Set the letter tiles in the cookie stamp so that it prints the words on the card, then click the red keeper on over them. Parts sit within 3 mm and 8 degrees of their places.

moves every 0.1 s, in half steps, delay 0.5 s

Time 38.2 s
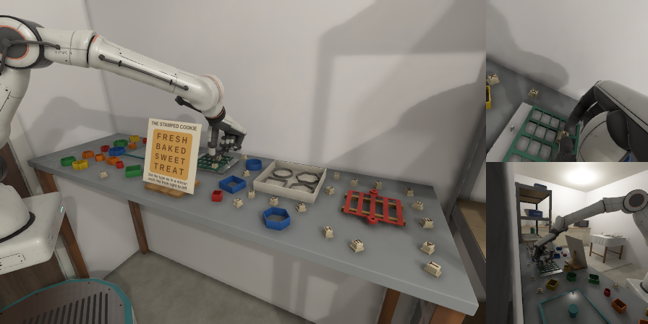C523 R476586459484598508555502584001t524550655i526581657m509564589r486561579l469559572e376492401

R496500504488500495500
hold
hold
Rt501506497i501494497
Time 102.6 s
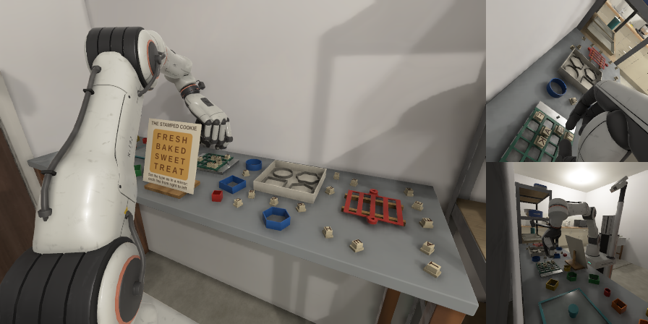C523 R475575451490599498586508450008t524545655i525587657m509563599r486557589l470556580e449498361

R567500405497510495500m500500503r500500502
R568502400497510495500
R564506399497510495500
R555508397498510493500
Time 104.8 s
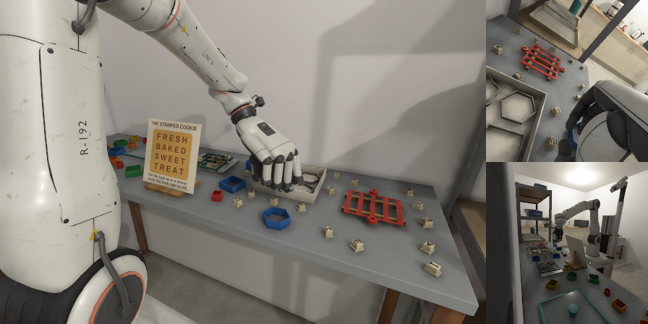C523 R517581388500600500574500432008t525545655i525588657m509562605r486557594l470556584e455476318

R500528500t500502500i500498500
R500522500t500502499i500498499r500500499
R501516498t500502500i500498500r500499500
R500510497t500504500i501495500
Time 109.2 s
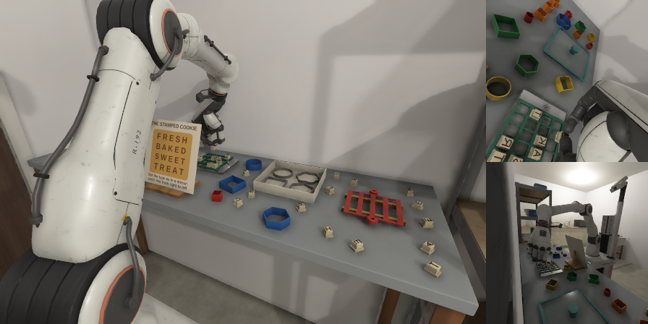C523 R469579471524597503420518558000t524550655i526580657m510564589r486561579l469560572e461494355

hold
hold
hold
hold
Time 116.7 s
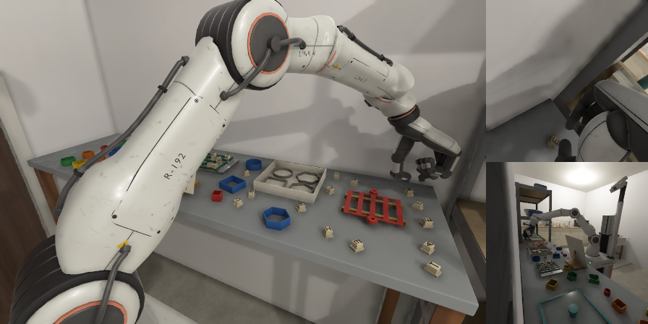C523 R615584397500600500600500493008t524545655i525588657m509562605r486557594l469555585e498498336

R498502499i500495500m500500501
Rt500503500i500495500
Rt500503500i500495500
Rt500503500i500495500
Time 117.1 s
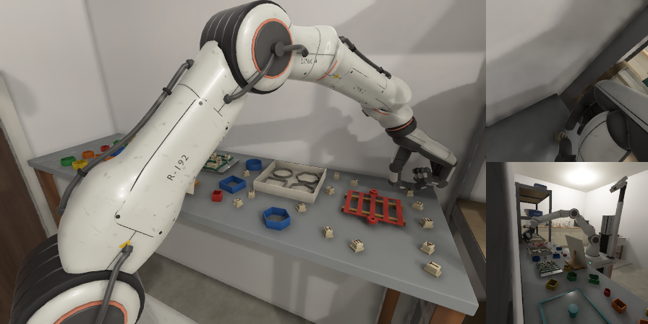C523 R615589397500600500600500493005t524548654i526586657m509562605r486557593l470555585e499499336

Rt500501498i500498498l500500499
R497496500t501504497i501496497m500500497r500500497l500501497
R497476500t501507496i501493495m500499495r500500496l501500496
R493454502500496500500m500500495r500500496l501501496
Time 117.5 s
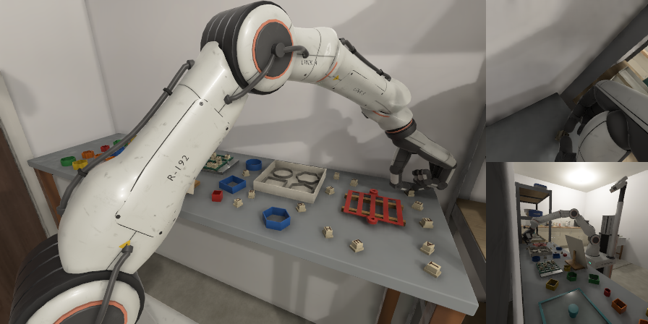C523 R615590397500600500600500493000t524551655i526581657m509561605r486557594l470555585e499500336

R468440513500480500500t501508496i501492496m500500495r500500496l501501496
R438446527497464503500m500500495r500500496l501501496
R417458537497452503500m500500496r500501496l500501497
R406472544497448503500m500500496r499501496l500501497
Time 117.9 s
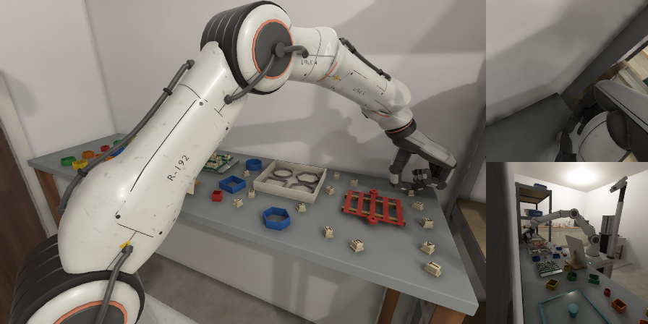C523 R615588397500600500600500493000t524551655i526580657m509561602r486557591l470556582e499499336

R400480544496448505500m500500496r499501496l500501497
R395484547496448505500m500500496r499501496l500501497
R395486547498450506500
R394488549498450506500m500502498r500502498l500501498
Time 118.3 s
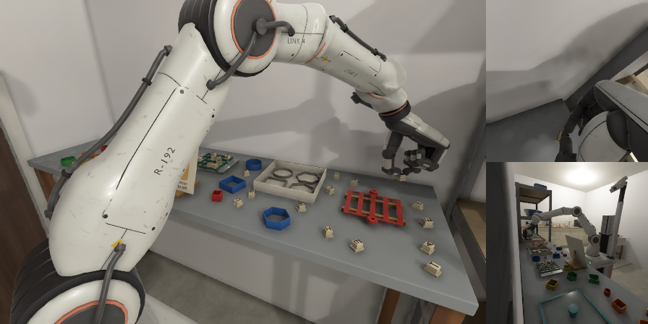C523 R603577402499600498598501517000t524551655i526580657m509561596r486558586l470557577e491491332

R395492547497452503500
R392492548497452503500
R389494548497452503500m500501499r499502499
R392496548497452503500
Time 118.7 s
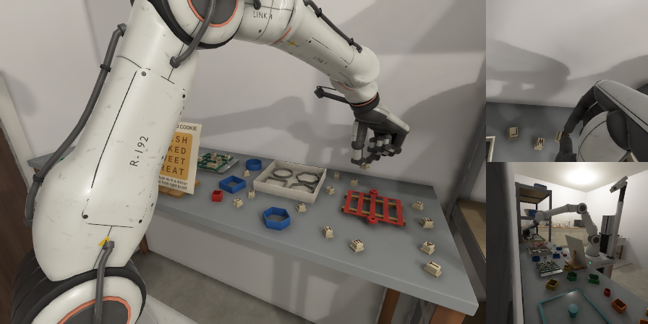C523 R581574412499600494585504553000t524551655i526580657m509561591r486559581l469559574e480485328

R392496548497452503500
R392496548496452505500
R391498549496450502500
R391500549496450502500
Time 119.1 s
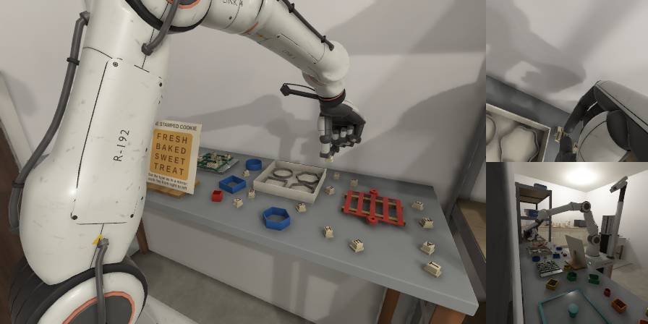C523 R558572423502600491560506580000t524551655i526580657m509564590r486561580l469559572e473482326

R392500545497452503500
R393500546499452502500
R392502548497450500500
R389504548497448500500
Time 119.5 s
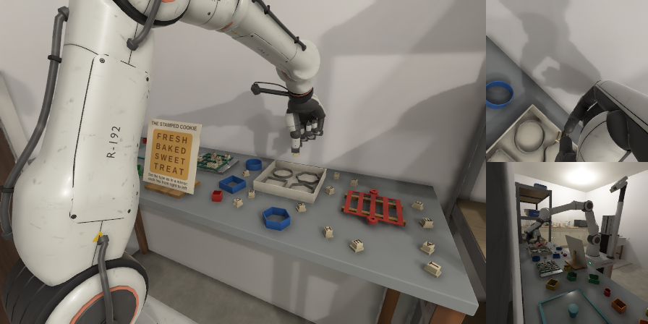C523 R535572434506599488528510596000t524551655i526580657m509564589r485561580l469559572e468481327

R392504545497446500500
R393506543498446499500
R396508543498444499500
R397510542498442499500
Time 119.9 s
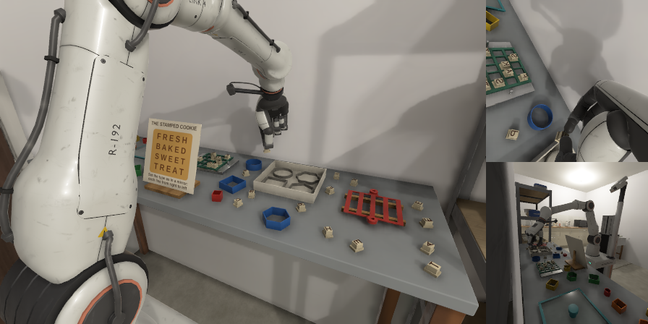C523 R513572444512599488492513599000t524551655i526580657m509564589r485561580l469559572e465481331

R403514541498440499500
R412518536500442497500
R426520529500446497500
R444522520500454500500
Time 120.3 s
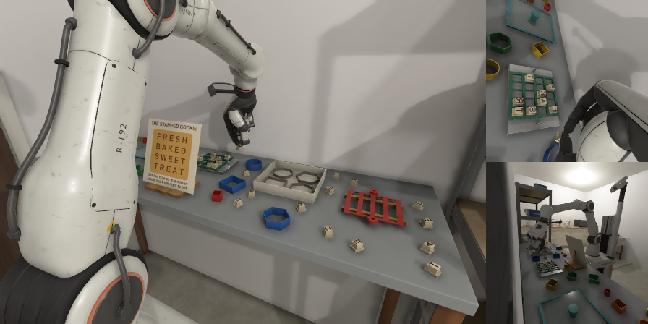C523 R490573454519598492453516587000t524551655i526580657m509564589r485561580l469559572e463484338

R463522513500466500500
R477522509500480500500
R486512504
hold
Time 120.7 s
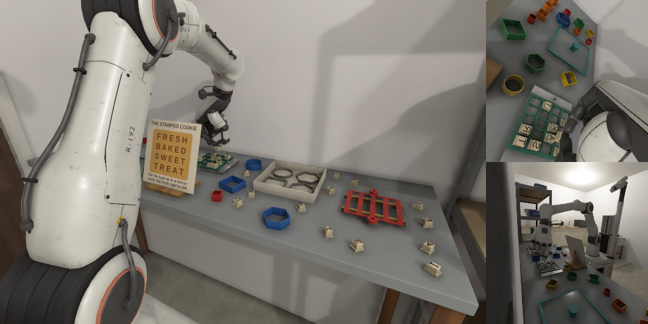C523 R471576463524597501422519559000t524551655i526580657m509564589r485561580l469559572e461489348

R503498497502500501500
hold
hold
hold
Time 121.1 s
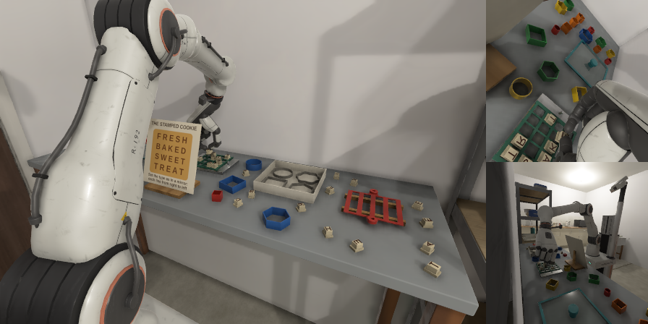C523 R465581466525597504413520545000t524551655i526580657m509564589r485561580l469559572e460492353

hold
hold
R504498495
hold
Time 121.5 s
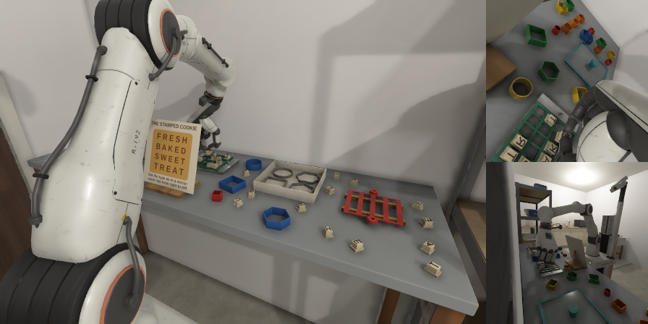C523 R465581466524597505413519545000t524551655i526580657m509564589r485561580l469559572e460493353

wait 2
R500504497499506502500
R500512497499510504500
R500514497
R500512497
R500508497
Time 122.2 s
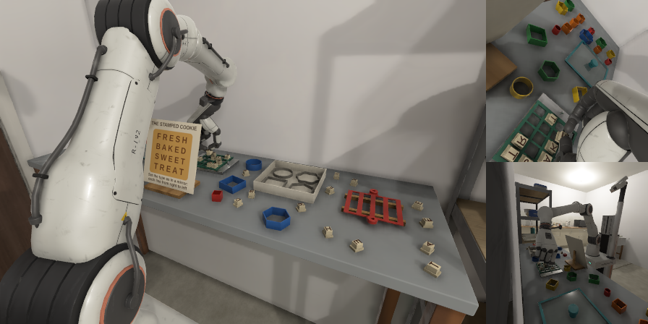C523 R466581466524597505413519545000t524551655i526580657m509564589r485561580l469559572e460492353

R500506497
R497502497
R495500496
R495498496
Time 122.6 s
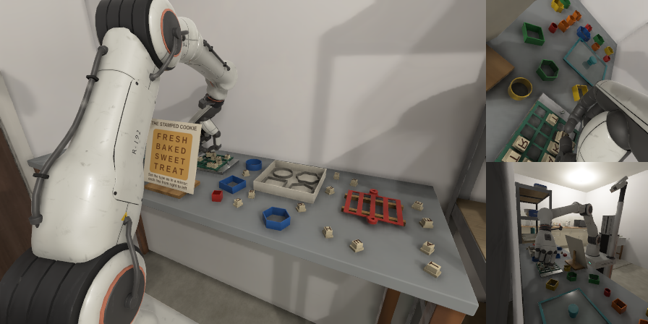C523 R466584466522597503415518549000t524551655i526580657m509564589r485561580l469559572e460493353

R500500497500500503500
R504502498498500512500
R507502498497500519500
R506500500498500514500
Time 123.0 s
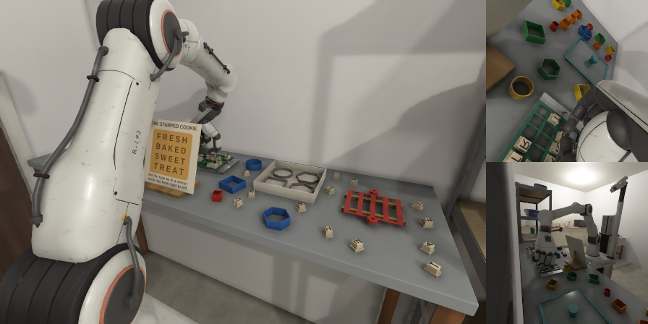C523 R465585466522597503415518549000t524551655i526580657m509564589r485561580l469559572e460493353

hold
hold
R500498497500502500500t501506497i501494497
Rt500502499i500498499
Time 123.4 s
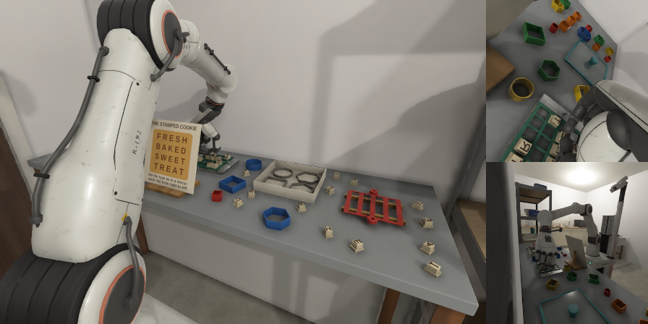C523 R465586465517598503414514549000t524551655i526580657m509564589r485561580l469559572e462494355

R500498497500504500500t500499500i500501500
R501494498
R503474497500500500500t500499500
R509454492500500500500t500495500i499507500m500499506r500497504l501498504
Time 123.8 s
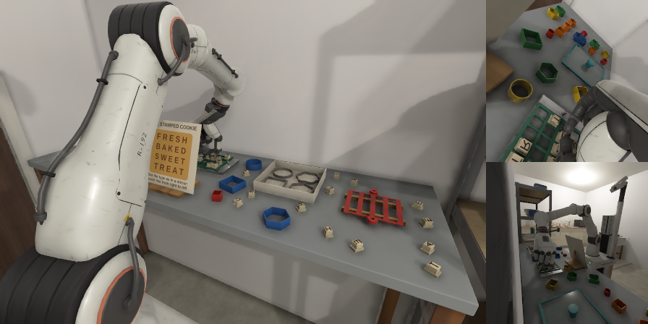C523 R465586465513599502413510549000t524551655i526580657m509564589r485561580l469559572e463495355

R535450477500518500500m500499508r500498504l500498504
R563460459499540502500t500497500m500500508r500497509l501497508
R583472445499554502500m500500504r500499506l500499505
R593482439497556500500m500500503r500500505l501500504
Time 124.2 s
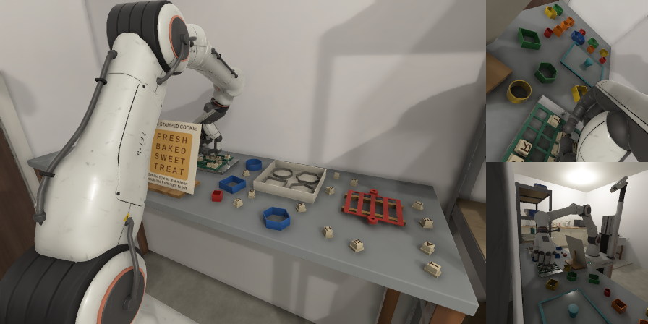C523 R465585465513599501414510550001t524550655i526581657m509564589r485561580l469559572e463494355

R597488438497554500500m499500503r500500503l501500502
R597492438497552500500m499500503r500499504l501500502
R598492436498550499500m500500503r500500503l501500502
R599494435498550499500m500500503r500499502l501500502
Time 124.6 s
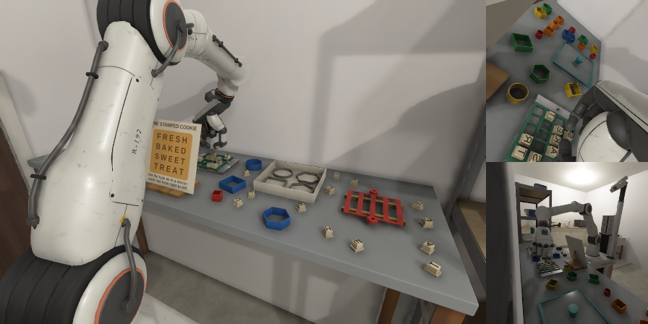C523 R475576459512599498426510566009t524545655i525588657m509563598r485558587l469556579e464487344

R601496433498550499500m500500503
R602498434498552499500
R601500436498552499500m500500502
R598500436497550500500
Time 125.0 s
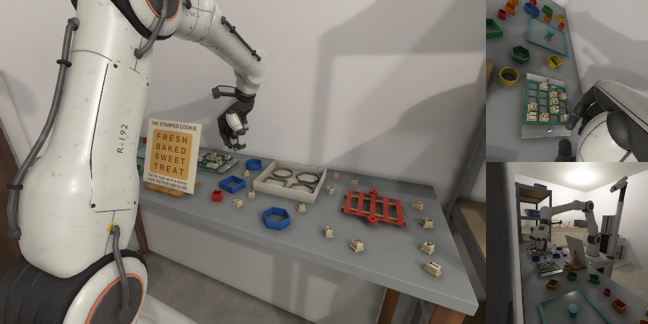C523 R495574446508599492458510590009t524545655i525588657m509563601r486557592l469556582e465481331

R599502435497552500500m500500501
R597504438498552499500
R597504438498554499500
R593506439498556499500
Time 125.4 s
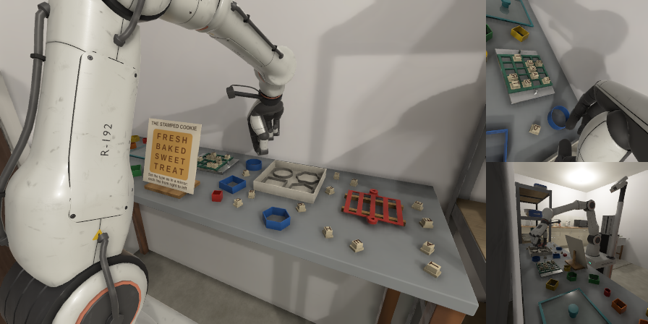C523 R517574432503599490495510599008t524545655i525588657m509562604r486557594l470556584e465479323

R590508440498558499500
R582512446498556499500
R566514456500552497500
R548516467498544496500
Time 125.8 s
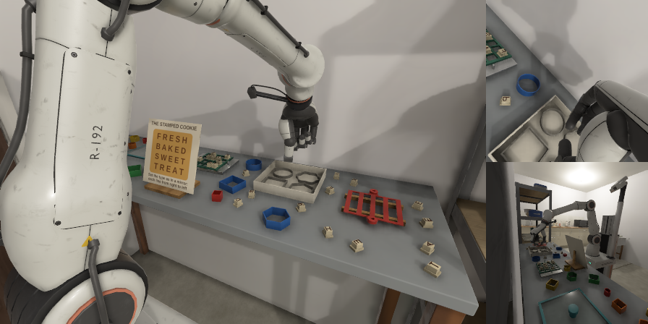C523 R538575418497599489534511593008t524545655i525588657m509562605r486557594l470556584e466478319

R532516477497530497500
R522516487498518499500
R511510493
hold
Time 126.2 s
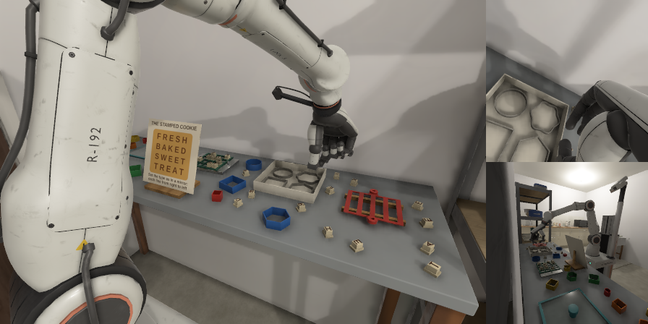C523 R556577406491599492570512571008t524545655i525588657m509562605r486557594l470556584e469478318

hold
hold
hold
hold
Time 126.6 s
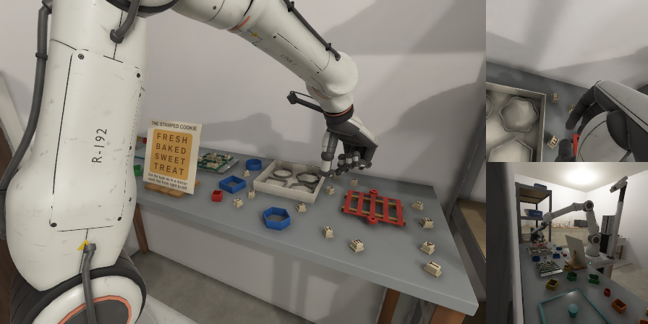C523 R562581402489599494583512555008t524545655i525588657m509562605r486557594l470556584e471479319

R497500500
hold
hold
hold
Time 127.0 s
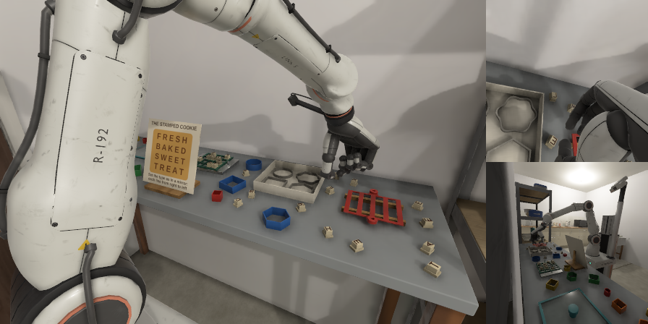C523 R563581402490599494583512555008t524545655i525588657m509562605r486557594l470556584e471479319

R493512499
R490526499
R493534499500498500500
R496530499t500502500i500498499
R498524499t500502499i500497498
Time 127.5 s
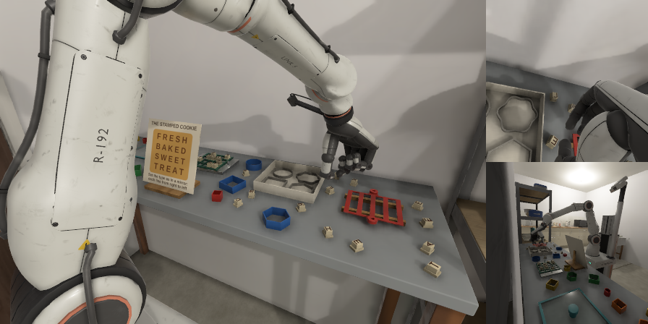C523 R562581402490599494583512555008t524545655i525588657m509562605r486557594l470556584e471479319

R498516499t500502500i500497500
R500508497t500504500i500496500
Ri500496500
R498500499t500503500i501495500
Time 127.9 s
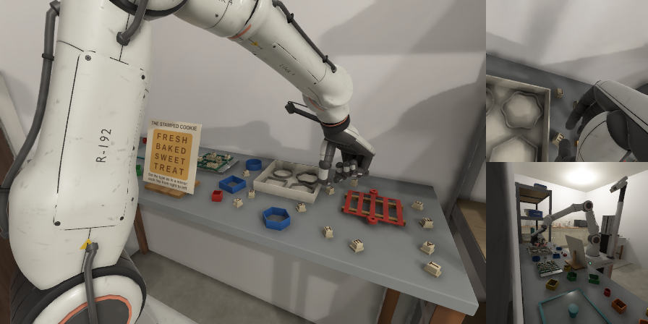C523 R561587402490599493582512556008t524546655i525588657m509562605r486557594l470556584e472480321

Rt500503500i501495500
Rt500499500i500499500
Rt501502498i500498498m500500499r500500499
R498496499t501505497i500496497m500500496r500500496l500500497
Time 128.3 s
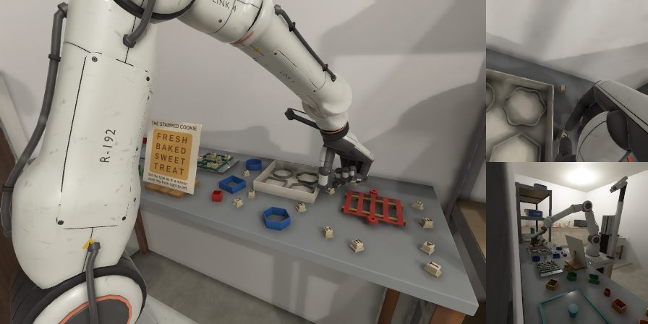C523 R561590402490599493582512556002t524550654i525584657m509562605r486557594l470556584e472480321

R498476499t501507497i501494497m500500495l501500496
R495452503m500500495r500500496l501501496
R473438519500496500500t501508497i501493497m500500496r500500496l501501496
R448440537500490503500m500500496r500501496
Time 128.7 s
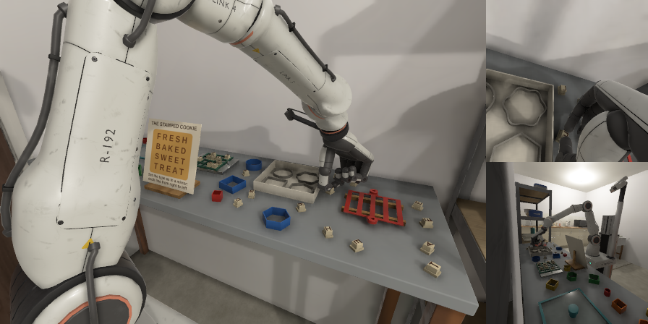C523 R561590402490599493582512556001t524550655i526581657m509562605r486557594l470556584e472480321

R427452553500486506500m500500496r500501496l500501497
R413466566501486508500m500500496r500501496l500501497
R407480571499486507500m500500496r500501496l500501497
R405484572500486506500t501508496m500500496r500501496l500501497
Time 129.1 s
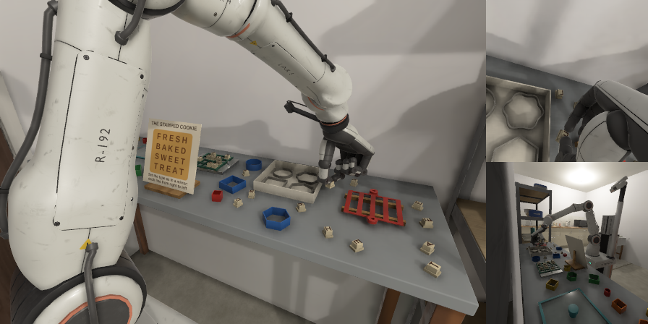C523 R559582404490599494582512556001t524550655i526581656m509562599r486557588l470557579e469479319

R404488571502486507500
R405490569501488508500m500501497r499502498l500501498
R407494571501488508500
R405498572501486508500
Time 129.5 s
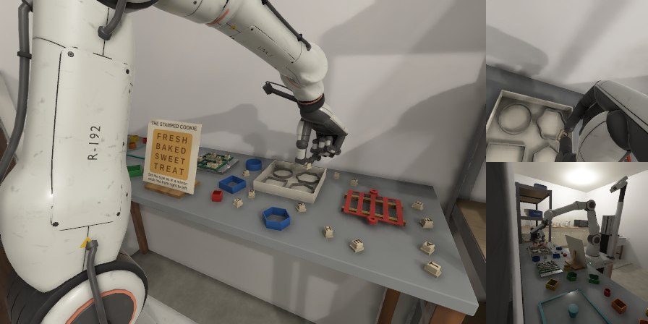C523 R541574417487599492575515564000t524550655i526581657m509562593r486558583l469558575e465478320

R405500572502486507500m500501500r500502499
R404500571502486507500
R403504572501486508500
R407508571502486510500
